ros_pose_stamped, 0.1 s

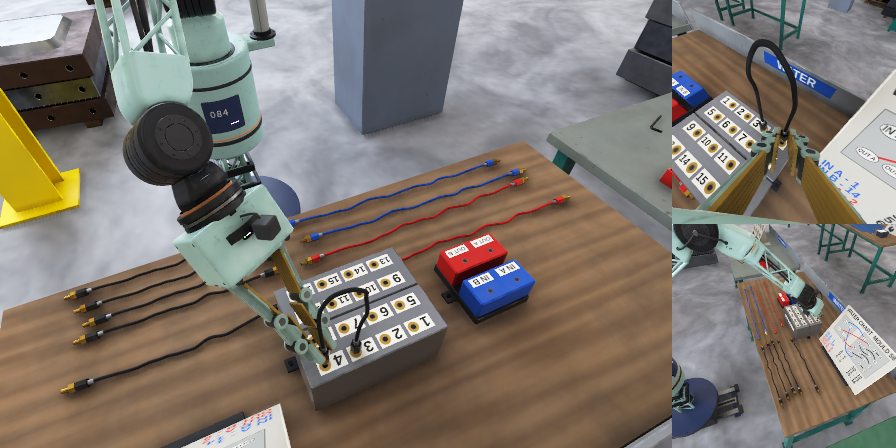R 1093 -49 173, 53 30 -79, 49 -87 1, 14. Base. Camera 1355 -116 721, -63 26 -73, 41 91 -3
pose: {position: {x: 1.0926, y: -0.0489, z: 0.1732}, orientation: {x: -0.916, y: -0.241, z: -0.312, w: 0.079}}
gripper: {position: 0.0142}
base: {forward: 0.0000, left: 0.0000, turn_left: 0.000}

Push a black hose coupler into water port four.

pose: {position: {x: 1.0916, y: -0.0485, z: 0.1697}, orientation: {x: -0.916, y: -0.242, z: -0.311, w: 0.077}}
gripper: {position: 0.0000}
base: {forward: -0.0001, left: 0.0000, turn_left: 0.000}
